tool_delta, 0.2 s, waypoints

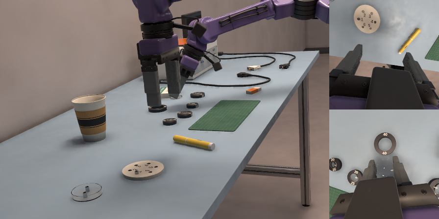R -5 325 1394, -51 86 -2, -3 0 100, 39. L -24 225 954, 0 100 0, 41 0 91, 94. Camera 380, -3 26 96, 99 10 0

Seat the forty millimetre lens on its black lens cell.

R535505538499502501490 L500500500500500500500
